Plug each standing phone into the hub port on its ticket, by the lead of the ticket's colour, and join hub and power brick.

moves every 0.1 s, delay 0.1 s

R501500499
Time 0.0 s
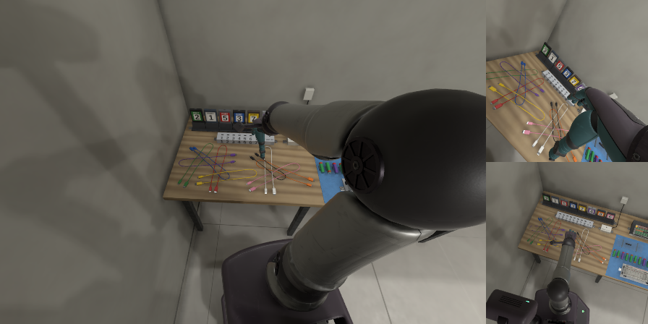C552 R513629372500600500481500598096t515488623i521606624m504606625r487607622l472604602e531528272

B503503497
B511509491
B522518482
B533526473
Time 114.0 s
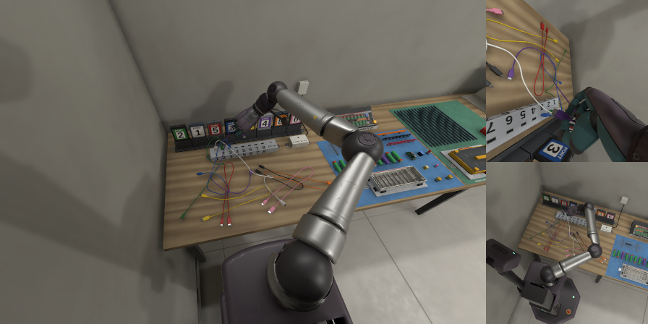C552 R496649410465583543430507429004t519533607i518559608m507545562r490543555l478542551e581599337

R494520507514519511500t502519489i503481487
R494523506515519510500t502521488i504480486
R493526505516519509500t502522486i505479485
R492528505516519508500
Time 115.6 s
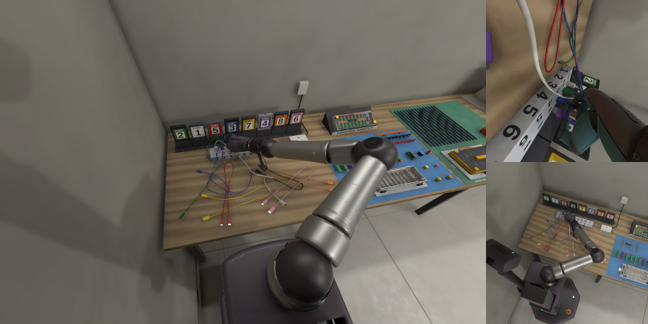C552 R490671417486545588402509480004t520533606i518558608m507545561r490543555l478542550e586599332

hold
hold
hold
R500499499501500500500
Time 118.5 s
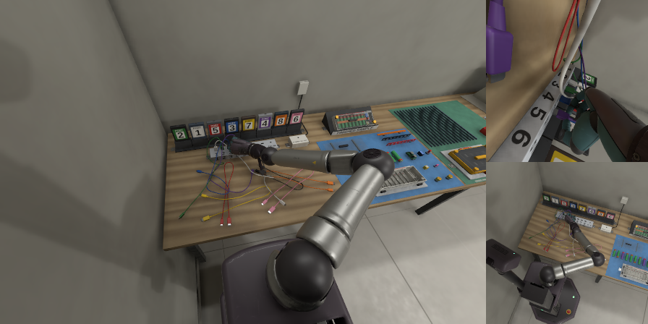C552 R491673417485535593402504483003t517534606i519558608m507545562r490543555l478542551e589609331

R497501497
R496501498
R495500499
R495500501
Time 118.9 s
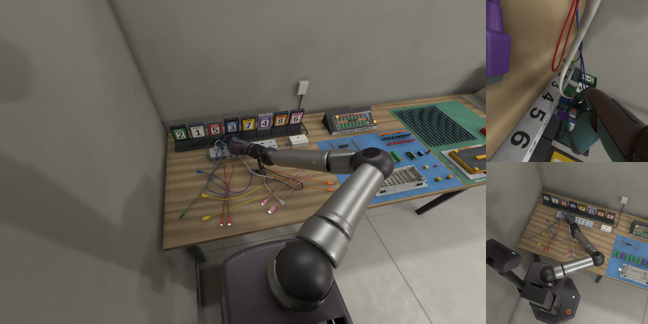C552 R490673417486535593401504483003t517534606i519558608m507545562r490543555l478542551e589609331

R495500502
R497501502
R499501500
R500501498
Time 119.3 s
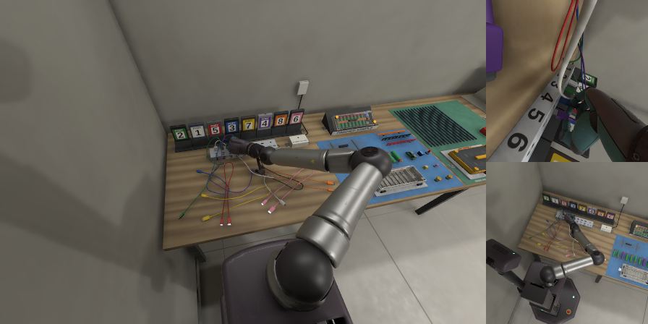C552 R490673418485535593402504483003t517534606i519558608m507545562r490543555l478542551e588608332

R501501497
hold
hold
hold
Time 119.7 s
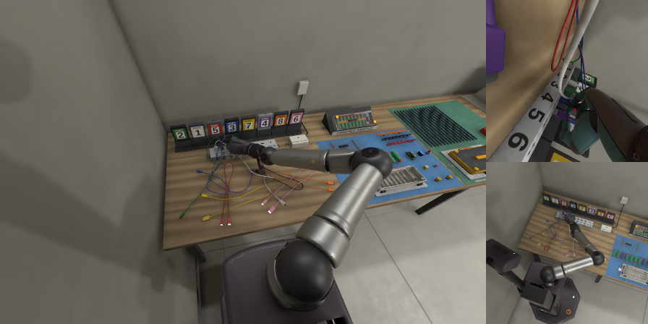C552 R490673418485535593402504483003t517534606i519558608m507545562r490543555l478542551e588609332

R499501499
R498501499
hold
R498501498
R500501496
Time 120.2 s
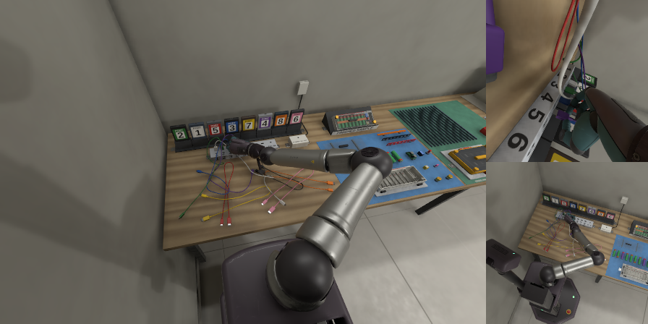C552 R490673418485535593402504483003t517534606i519558608m507545562r490543555l478542551e588609332

R501501495
hold
R500502497
R498502499
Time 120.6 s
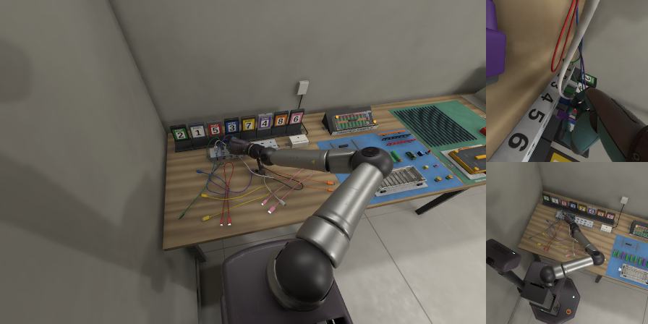C552 R490673417485535593401504483003t517534606i519558608m507545562r490543555l478542551e588608332

R498502500
R498502500
hold
hold
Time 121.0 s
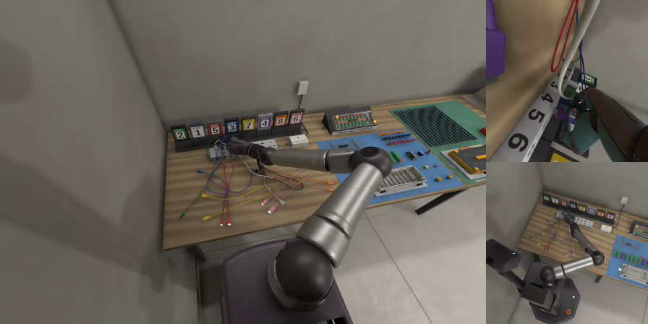C552 R490673417485535593401504483003t517534606i519558608m507545562r490543555l478542551e588608332

hold
hold
R499503499
R499504499
hold
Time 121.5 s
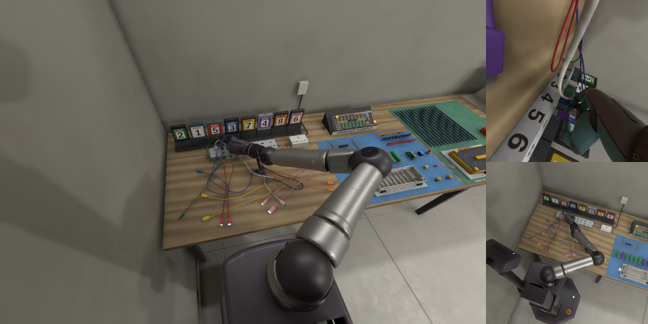C552 R490673418485535593402504483003t517534606i519558608m507545562r490543555l478542551e588609332

hold
R499504499
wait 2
R499502499
R499500499
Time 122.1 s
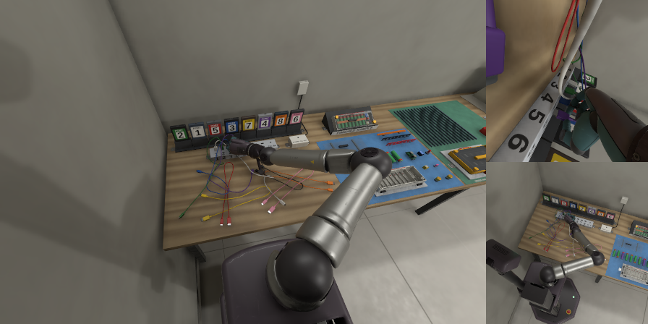C552 R490673418485535593401503483003t516534606i518558608m507545562r490543555l478542551e588609332

R499497498500500501500
R499494498500499502500
R500494498500499506500
R501494498501498509500
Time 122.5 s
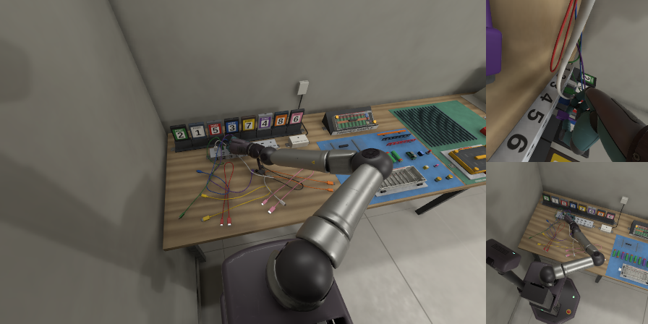C552 R490673417484535592402502483003t517534606i519558608m507545562r490543555l478542551e589609332

R501496498501499510500
R503497499500499509500
R503498500
R503499500500500503500
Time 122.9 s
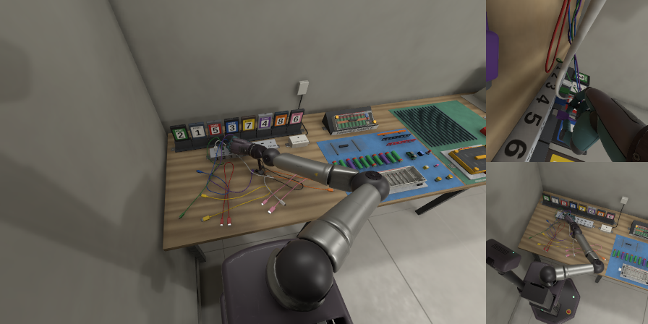C552 R489672417479533592402493481003t517534606i519558608m507545562r490543555l478542551e594628325

Rt503521488i504479486
Rt503516491i503483489m500500499l500500499
Rt502512494i502487493r499501499
Rt502510495i502488494
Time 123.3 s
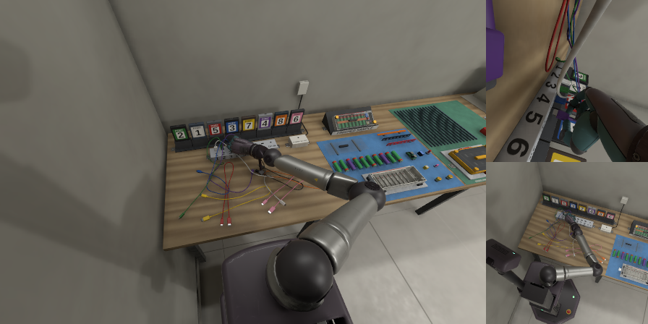C552 R490672417479533592402491481003t517534606i519558608m507545562r490543555l478542550e595637321

Rl501500500
Rt502511495m500500501r500500501
hold
R499499499
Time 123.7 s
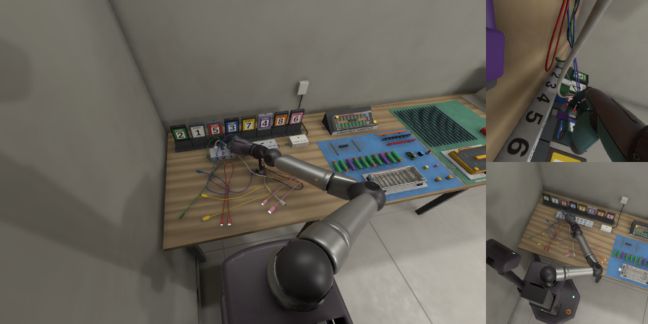C552 R490672417479532592402491481003t517533606i519558609m507545562r490544555l478542550e595637321

R497501498499502501500
R498502498499505502500e492442524
R500503499499506503500e490438525
R502504500499506502500t502513493i502487492l500499501e490458518
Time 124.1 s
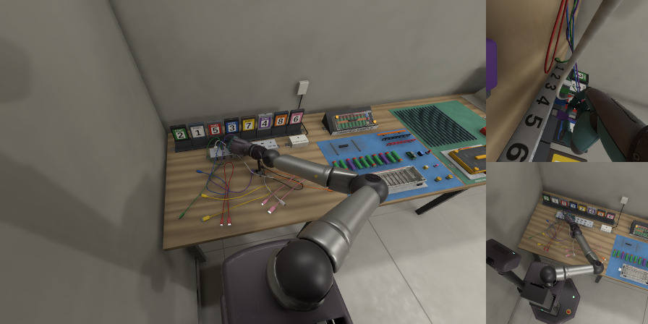C552 R489672417481533592402490484004t517533607i519558609m507545562r490544556l478542550e594630324

R502504500t502515492i502485491e494480509
R501504499e497493504
Rt502511494i502488493
hold
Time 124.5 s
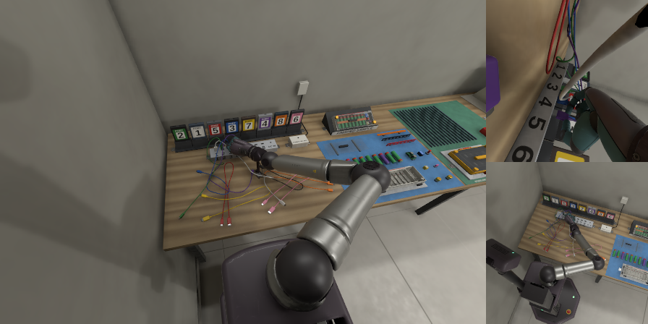C552 R490674417484533593402488488003t517534606i520558609m507545562r490544556l478541551e592620328

Rt502514493i501486491
Rt503516492i503484490
Rt503518490i502482488
Rt503520488i502480486
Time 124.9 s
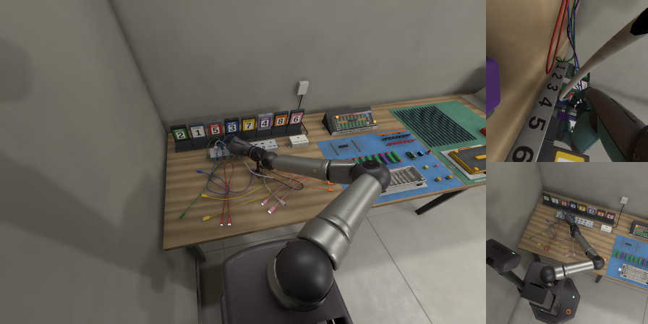C552 R490674417484533593401488488003t516534606i518558608m507545562r490544556l478541551e592619329

Rt505522487i505478485
Rt505523486i505478484
R499501500500499500500
R499501501500497500500
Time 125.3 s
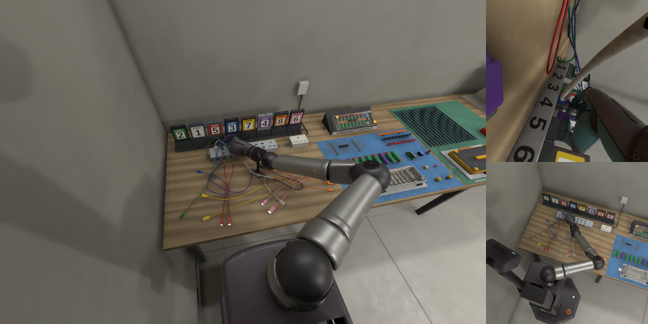C552 R490674417484533593402488488003t516534606i518558608m507545562r490544556l478541551e592620328

R498501502500496500500e505527491
R499501502500496500500e504528491
R499501502500499500500e501519495
R499501501500503500500e498501502
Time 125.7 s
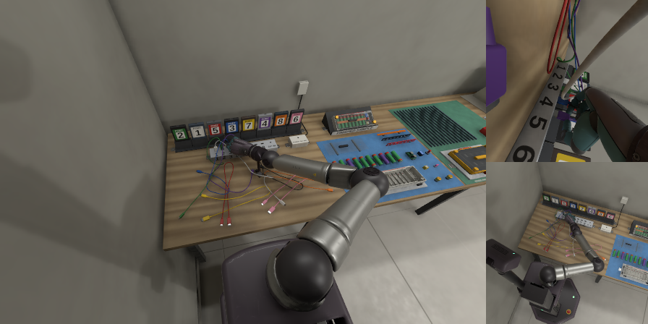C552 R490674418481533592402488484003t515534606i518558608m507545562r490544556l478541551e593625327

R500501500500507500500e492481511
R500501499500507500500
R502502498500506500500e491474512
R502502497500502500500
